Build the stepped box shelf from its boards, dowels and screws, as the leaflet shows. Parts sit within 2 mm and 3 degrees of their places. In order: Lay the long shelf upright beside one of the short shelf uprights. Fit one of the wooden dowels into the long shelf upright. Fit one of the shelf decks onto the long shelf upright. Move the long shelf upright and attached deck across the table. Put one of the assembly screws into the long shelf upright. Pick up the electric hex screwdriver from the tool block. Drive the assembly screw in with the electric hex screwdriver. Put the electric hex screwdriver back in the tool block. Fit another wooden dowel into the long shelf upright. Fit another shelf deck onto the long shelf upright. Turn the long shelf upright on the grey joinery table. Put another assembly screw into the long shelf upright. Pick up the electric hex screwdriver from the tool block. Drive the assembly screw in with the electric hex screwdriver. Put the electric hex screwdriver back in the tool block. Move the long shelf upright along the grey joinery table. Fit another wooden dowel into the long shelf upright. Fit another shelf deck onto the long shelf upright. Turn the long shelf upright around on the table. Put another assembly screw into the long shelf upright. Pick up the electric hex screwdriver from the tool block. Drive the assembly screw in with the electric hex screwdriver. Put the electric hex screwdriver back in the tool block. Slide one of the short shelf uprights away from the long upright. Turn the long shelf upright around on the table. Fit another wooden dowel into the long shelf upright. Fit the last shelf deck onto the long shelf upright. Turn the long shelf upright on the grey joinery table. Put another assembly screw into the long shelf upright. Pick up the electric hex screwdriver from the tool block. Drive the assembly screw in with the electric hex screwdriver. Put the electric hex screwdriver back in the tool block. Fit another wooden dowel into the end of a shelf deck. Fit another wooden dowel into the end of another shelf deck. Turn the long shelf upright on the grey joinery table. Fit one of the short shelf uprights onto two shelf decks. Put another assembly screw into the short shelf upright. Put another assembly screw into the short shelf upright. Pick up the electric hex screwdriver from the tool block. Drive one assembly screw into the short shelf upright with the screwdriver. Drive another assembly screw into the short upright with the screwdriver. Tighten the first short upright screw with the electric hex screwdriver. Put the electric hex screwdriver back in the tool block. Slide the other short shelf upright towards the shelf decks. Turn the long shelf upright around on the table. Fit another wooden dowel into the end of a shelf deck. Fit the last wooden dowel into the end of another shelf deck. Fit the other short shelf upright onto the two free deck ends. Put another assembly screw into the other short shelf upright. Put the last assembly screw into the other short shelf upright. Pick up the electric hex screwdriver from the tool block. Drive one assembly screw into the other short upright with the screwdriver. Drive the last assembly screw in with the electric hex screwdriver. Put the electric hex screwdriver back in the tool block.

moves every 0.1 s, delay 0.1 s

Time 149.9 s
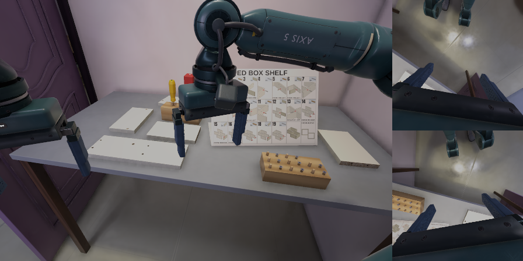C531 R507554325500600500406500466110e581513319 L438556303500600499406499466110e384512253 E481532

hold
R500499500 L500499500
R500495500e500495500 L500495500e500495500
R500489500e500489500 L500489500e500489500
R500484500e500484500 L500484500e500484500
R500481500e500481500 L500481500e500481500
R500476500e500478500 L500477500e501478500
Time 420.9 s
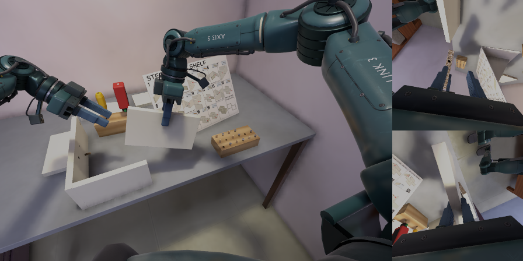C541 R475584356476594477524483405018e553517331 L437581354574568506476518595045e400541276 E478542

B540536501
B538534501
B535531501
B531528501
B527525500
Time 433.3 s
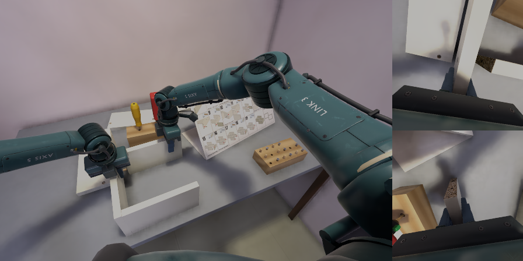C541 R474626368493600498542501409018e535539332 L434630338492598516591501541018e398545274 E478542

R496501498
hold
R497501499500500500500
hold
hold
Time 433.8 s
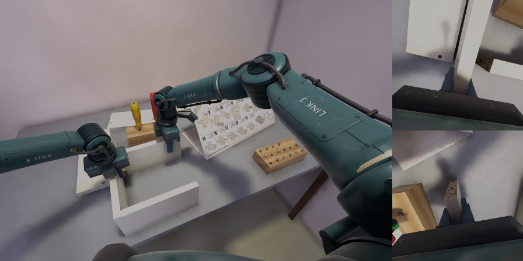C541 R473626368494600498541501409018e535539332 L433630338492598516591501541018e398545274 E478542

R497501499500500501500 L503500502500501499500
R496502499 L504501502501502499500
R495502500
R495502501
R494502502
R494502502
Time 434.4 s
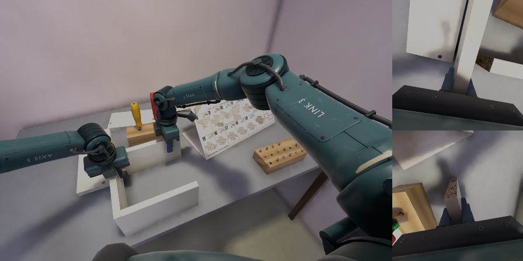C541 R473626368494600498542501409018e534540332 L433630338492598516591501541018e398545274 E478542

R494502502
hold
R496502499
R497502496
R498502494
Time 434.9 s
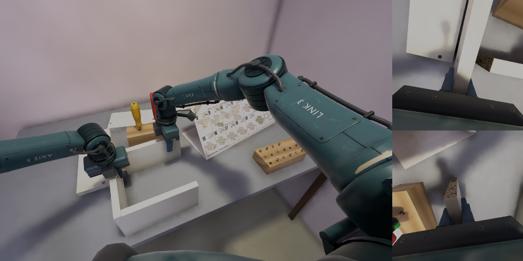C541 R473626368494600498543501410018e533540332 L433630338492598516591501541018e398545274 E478542

R498502493
R498502493
R498502493
R498502493
hold
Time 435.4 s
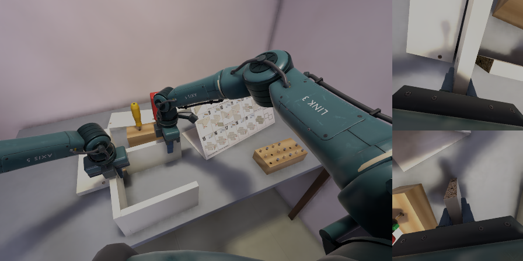C541 R473626367493600500540502408018e536538333 L433630338492598516591501541018e398545274 E478542

R496502497
R496502499
R495502500
R495502500 L505501502
R493502498499499502500 L505501503501502498500
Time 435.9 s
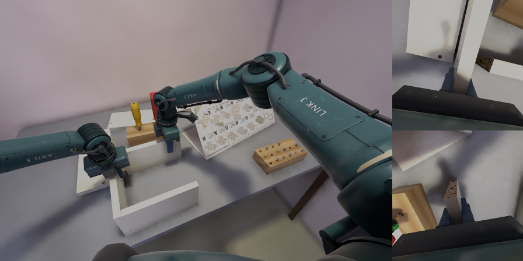C541 R473626367494600498541501409018e535539332 L433630338492598516591501541018e398545274 E478542

R491502496 L506501503
R488503495 L507501503501503497500
R485503494499500503500 L509501504
R484503492499500504500 L510501504502504497500
R483503491 L512501504502505496500
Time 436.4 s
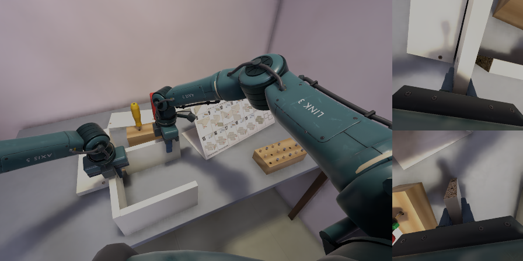C541 R472626368494600498541501409018e534540332 L433630339492598516591501541018e398545274 E478542

R481504490498500504500 L513501505
R480504490498500505500 L515501505
hold
R481504489 L516501505502506496500
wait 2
L518501506503507495500
R481505489497500506500 L520501507503507494500
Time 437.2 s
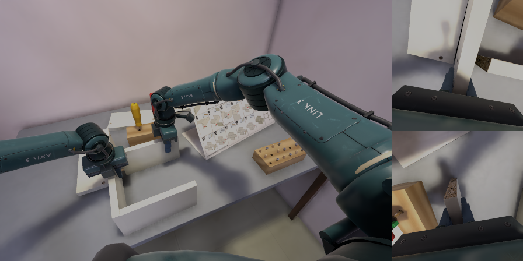C541 R471626368493600499541502409018e533540332 L432630339492598516591501541018e398546274 E478542

R481505489497500507500 L521501507503508494500
R481506489497500508500 L523501508504509493500
R481506489496500508500 L524501509504510492500
R481506489496500508500 L526501509504510492500
L526501509
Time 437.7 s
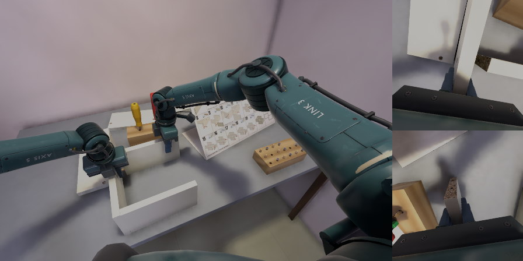C541 R471626368491600498541501409018e534540333 L432630339493598516592500540018e398546274 E478542

R481507489497499507500
hold
hold
R485506490498499504500 L522501507503507493500
R489505492499499502500 L518501505503505495500
R492504494500499500500 L514501503502503497500
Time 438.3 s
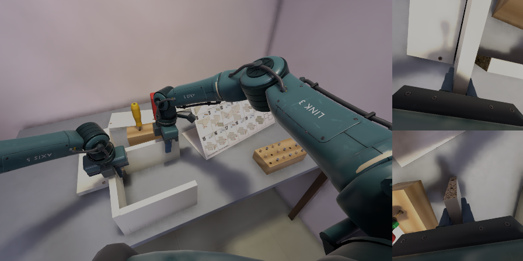C541 R471626368490599497541501409018e534541333 L433630339493598516592500540018e398546274 E478542

R496503496501499498500 L509501501501501498500
R500502497502499496500 L505501499500499500500
R503502499502500495500 L502501498500498501500
R504503499502500495500 L501501498
R504503500 L500501499500499502500
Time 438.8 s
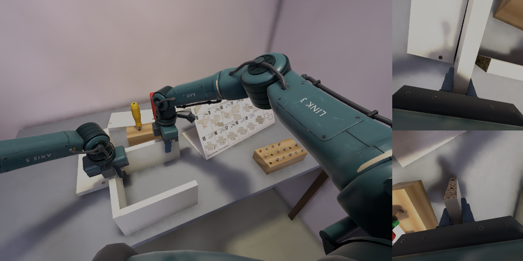C541 R471625367491600498541502409018e535539332 L433630338492598516591501542018e398545274 E478542

hold
R503503501501499495500
hold
hold
R503503500 L500501500500500501500
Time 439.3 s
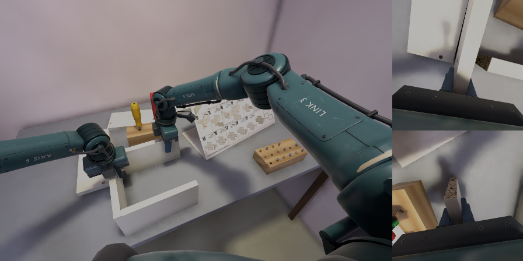C541 R471625367491600498541502409018e535539332 L433630338492598516591501542018e398545274 E478542

R502503499501499496500 L502501500
R501503499501499497500 L503501501500501500500
R500503499
L503501501
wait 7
R502503497501498497500
R504503496501497497500
R504503496500497497500
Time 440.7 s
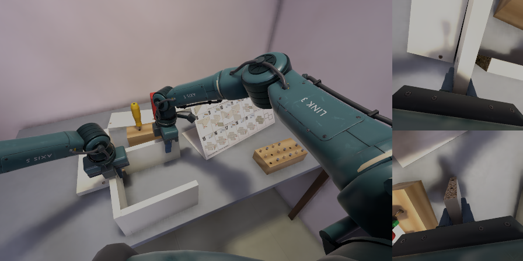C541 R472625367491600498541502409018e535539332 L433630338492598516591501542018e398546274 E478542

L503501501
L502501501500501500500
hold
hold
R500503499
R499503498
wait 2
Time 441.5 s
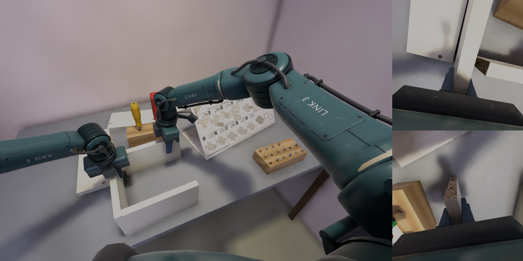C541 R472625367491600498542502409018e536539333 L433630338492598516591501542018e398546274 E478542

R497503497 L504501502501502499500
R494504495500498498500 L505501503
R491504494500498499500 L506501503501503498500
R488505492499499500500 L508501504502504497500
R486505491499499501500 L509502504
R484506490 L511502505502505496500
